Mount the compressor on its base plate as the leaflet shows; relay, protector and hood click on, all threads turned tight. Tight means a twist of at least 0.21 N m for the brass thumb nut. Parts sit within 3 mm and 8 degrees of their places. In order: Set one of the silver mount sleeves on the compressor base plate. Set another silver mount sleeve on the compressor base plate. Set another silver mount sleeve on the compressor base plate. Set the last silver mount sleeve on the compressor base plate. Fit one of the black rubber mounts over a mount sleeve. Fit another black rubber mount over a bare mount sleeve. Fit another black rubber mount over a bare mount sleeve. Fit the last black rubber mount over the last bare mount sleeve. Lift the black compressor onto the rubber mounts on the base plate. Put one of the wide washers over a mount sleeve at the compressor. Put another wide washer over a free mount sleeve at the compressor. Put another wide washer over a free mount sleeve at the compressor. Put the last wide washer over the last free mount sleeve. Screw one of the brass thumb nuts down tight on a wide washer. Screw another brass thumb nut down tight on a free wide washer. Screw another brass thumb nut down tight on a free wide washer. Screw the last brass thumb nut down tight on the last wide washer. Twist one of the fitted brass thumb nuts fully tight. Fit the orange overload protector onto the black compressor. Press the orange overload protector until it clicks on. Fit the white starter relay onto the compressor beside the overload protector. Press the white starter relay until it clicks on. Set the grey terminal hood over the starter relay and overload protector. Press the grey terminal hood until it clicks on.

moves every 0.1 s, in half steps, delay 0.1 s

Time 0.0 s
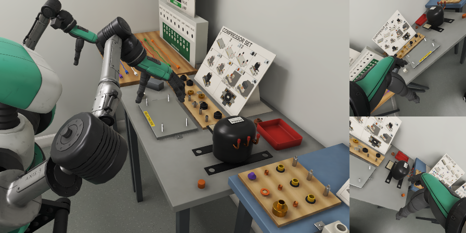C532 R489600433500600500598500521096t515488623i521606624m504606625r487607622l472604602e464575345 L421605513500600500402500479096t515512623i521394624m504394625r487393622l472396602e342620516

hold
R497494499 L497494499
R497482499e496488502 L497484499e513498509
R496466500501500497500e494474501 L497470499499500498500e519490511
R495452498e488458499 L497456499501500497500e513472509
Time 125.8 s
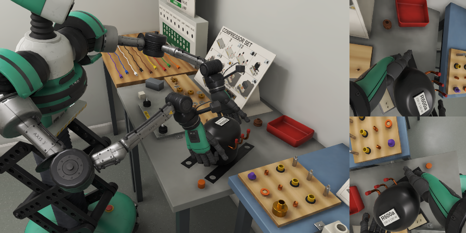C532 R533648440557555561499575433000t565596580i523581605m505589610r486581606l469568591e437623383 L546646460494553415443428459000t564404580i523419605m505411611r487417605l469431591e478605554

R506494526m500489503 L485496474m499511500r500510501
R507486528m500488503r501494500 L485488474i500502499m499512499r501511501
R507476528m500487503 L484478472m499512499
R508466530i500498500m500486503 L485468469i500501500m500513499r501512501
R508458531i499498500m501483501r501493499 L484458468494502501500m500514498r501514500e507484492
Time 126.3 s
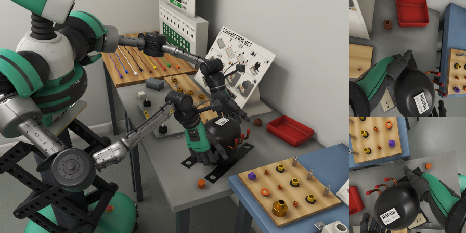C532 R533646440556556561498574433000t565596580i524581605m503593613r486581606l469568591e438622383 L547644460494554416444428459000t564404580i523420604m504411611r486416607l469431591e478604554

R508450531508496494500m502480499 L484450468i500499500m500515498r502515499
R508444531i499498500m502478498r501491499 L485444465m500517497r503517498
R508436531507496492500m502476497r502488497 L484438466m501520495r503519496
R504434531i500496500m502473497r503485496 L480432467r503521496
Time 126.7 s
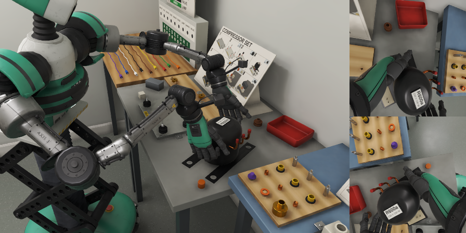C532 R534642440555557561497574433000t565596580i523583605m503596615r484587609l469568591e439621383 L547641459493555417445428458000t564404580i523419605m504406614r485412609l469431591e479602554

R498434532m502471495r503483496e515476508 L475434470m501524493r504523495
R497442530i500495500m501470494r503481495 L474442468492502497500m501525492r504524494
Rm501468492r504480494 Lm501526491r504525493
R501468530i499495500m501468491r504479492 L477468467m501527490r503526492
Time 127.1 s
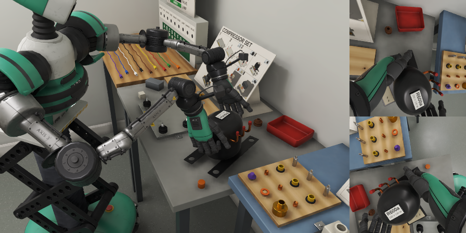C532 R534637440556557561497574433000t565596580i523581605m505594614r485587610l469568591e441618383 L547635460494555417444429457000t564404580i523419604m505408613r486413608l469431591e480599554

Rm500469490r504479491 Lm500527490r503527490
Rm500470489r504478490 L477470467m500527490
Ri500498502m499471489r504478489 Lm499526490r502526490
Ri500499502r503479489 Lm499524491r502524491
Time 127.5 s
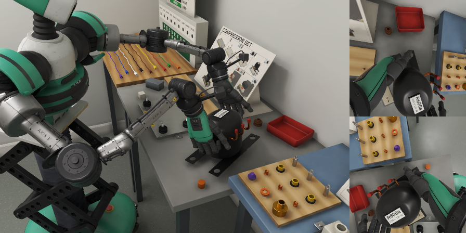C532 R534637440556557561497574433000t565596580i523578604m506588610r486583607l469568591e441618383 L548636460494555416444429457000t564404580i523419604m506415610r487419605l469431591e479600554

Rr502480490 Lm499523492
Ri500500502
Ri500501502m500479495r502483493 Lm499520495r502519494
Rm500480496 Lm499519495r502518495
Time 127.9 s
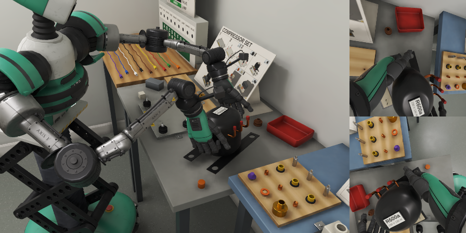C532 R534637440556556561498574433000t565596580i523578605m505582606r487577603l469568591e440618383 L548636460494554416443429458000t564404580i523419604m506419608r487424603l469431591e479600554

Ri500501501m501481498r502484494 Lm498518496r502518496
Rm501481499r502484495 Lm498518497
R503464534i500501500m501482500 L473466462r503518496
R506456531507498497500r501484495 L476458463493502503500m499519496
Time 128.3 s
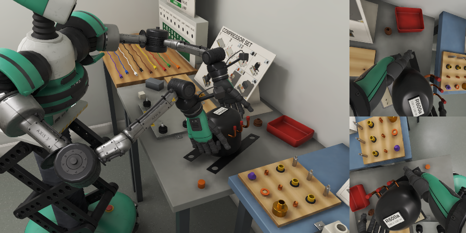C532 R534637440555556561498574433000t565596580i523580606m505582607r487578604l469568591e440618383 L548636460494554416443429458000t564404580i523419604m505417610r486422605l469431591e479600554

R507446528508498498500i500501499m500482501r501484495 L478450464495502507500m499519496
R505436529508498498500m500481501 L478438464495502507500
R489492501499500498500m500481501 L489490501499500498500
hold
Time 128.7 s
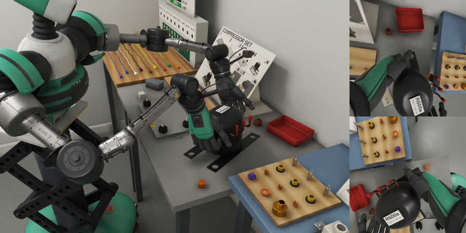C532 R534634439554558562495575434000t565596580i523580605m504584610r487579607l469568591e442616383 L549632460492555417446428457000t564404580i523419604m505416611r487421607l469431591e480598553

Rm501485499 Lm500515495r501517492
R498472514r500505503 Lm501511495r501514492
Rm500490497r499511505 L490456485m502514493r501517490
Rm500491497r499513505
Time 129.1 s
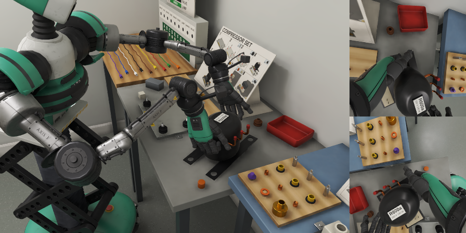C532 R534636438554559560496574432000t565596580i523581605m506577612r488567602l469568591e441617383 L549638462493555417446428457000t564404580i523419604m502419613r488423608l469431591e479600554

Rm499493497r499509502 Lm502513493r500516490
Rm499494497r499505501 Lm502512493r500516490
Rm499496498 Lr500516490
R492488506m500497498 L491466486m502512494r500516490
R488490503m500497499 L493474490m502512494r501515490
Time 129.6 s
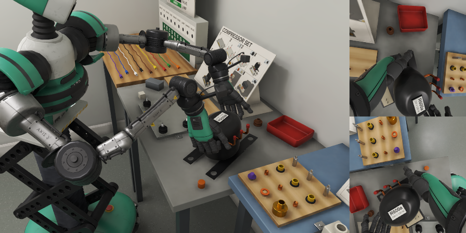C532 R534636438554558561496574433000t565596580i523581605m505578611r487578606l469568591e441617383 L548638462493555417446428457000t564404580i523419604m503418611r487422606l469431591e479600554

R488492499m500498499 L495482494m502511495r501515491
R488496497m500499500 L496486497m502510496r502513493
R492510497502502499500m500506501 L500516504m501498501r499491506
R499524503503502496500m500507501 L507524505m501494504r499487508
